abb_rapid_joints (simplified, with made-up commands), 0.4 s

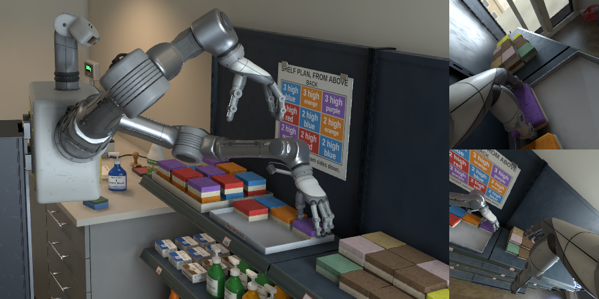R joints 143 102 -106 140 98 -77 64, 465 -315 416, 0 0 -100, 100 0 0, 104, tips 9 -10 133, 25 112 135, 7 113 135, -11 113 131. L joints 66 10 -48 63 72 -64 -28, 726 -125 34, 2 -3 -100, -19 98 -4, 96, tips 9 5 134, 25 -109 136, 7 -106 135, -11 -107 132. Torso joints 921. Base. Camera -84 -1800 733, 30 92 -25, 95 -30 3
T_ROB_R: MoveAbsJ [143.4,102.3,-106.4,139.9,97.7,-77.1,64.1], v10, fine, tool0;
T_ROB_R: g_MoveTo 103.7;
T_ROB_R: Set_thumb [8.8,-10.0,133.1];
T_ROB_R: Set_index [24.9,112.2,134.9];
T_ROB_R: Set_middle [6.5,112.7,135.3];
T_ROB_R: Set_ring [-11.4,113.1,131.3];
T_ROB_L: MoveAbsJ [66.4,10.5,-47.6,63.0,72.3,-64.1,-27.9], v10, fine, tool0;
T_ROB_L: g_MoveTo 96.0;
T_ROB_L: Set_thumb [9.5,5.1,133.8];
T_ROB_L: Set_index [25.0,-108.6,135.9];
T_ROB_L: Set_middle [6.8,-105.6,135.1];
T_ROB_L: Set_ring [-11.2,-107.1,131.6];
Set_torso [920.5];
Set_base [0.0,0.0,0.0];

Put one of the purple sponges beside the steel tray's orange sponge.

T_ROB_L: MoveAbsJ [67.0,10.5,-47.4,63.3,72.4,-64.6,-27.4], v20, fine, tool0;
T_ROB_L: g_MoveTo 103.7;
T_ROB_L: Set_thumb [8.2,12.9,131.7];
T_ROB_L: Set_index [25.0,-118.2,131.6];
T_ROB_L: Set_middle [6.8,-113.3,135.1];
T_ROB_L: Set_ring [-11.2,-113.9,130.6];
